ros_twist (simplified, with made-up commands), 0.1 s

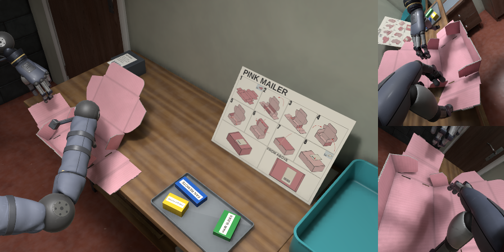R 632 -42 876, 12 7 -99, 42 90 11, 96, tips 15 -36 107, 21 130 107, 4 131 108, -13 131 105, -29 121 88. L 606 198 926, 11 0 -99, -17 99 -1, 47, tips 15 -16 124, 24 -78 126, 7 -78 125, -10 -40 66, -22 -39 60. Base. Camera 160 -929 1750, 55 49 -67, 66 -75 0

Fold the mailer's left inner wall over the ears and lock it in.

right_twist: {linear: {x: 0.012, y: -0.018, z: 0.014}, angular: {x: 0.30, y: 0.23, z: -0.72}}
right_gripper: {position: 0.096}
right_thumb: {thumb_x: 0.000, thumb_y: 0.000, thumb_z: 0.000}
right_index: {index_x: 0.000, index_y: 0.000, index_z: 0.000}
right_middle: {middle_x: 0.000, middle_y: 0.000, middle_z: 0.000}
right_ring: {ring_x: 0.000, ring_y: 0.000, ring_z: 0.000}
right_little: {little_x: 0.000, little_y: 0.000, little_z: 0.000}
left_twist: {linear: {x: 0.040, y: -0.220, z: -0.066}, angular: {x: 0.01, y: -0.23, z: -0.20}}
left_gripper: {position: 0.043}
left_thumb: {thumb_x: 0.000, thumb_y: -0.072, thumb_z: -0.011}
left_index: {index_x: 0.000, index_y: 0.028, index_z: -0.009}
left_middle: {middle_x: 0.000, middle_y: 0.031, middle_z: -0.012}
left_ring: {ring_x: 0.000, ring_y: 0.000, ring_z: 0.000}
left_little: {little_x: 0.000, little_y: 0.000, little_z: 0.000}
cmd_vel: {linear: {x: 0.000, y: 0.000}, angular: {z: 0.00}}
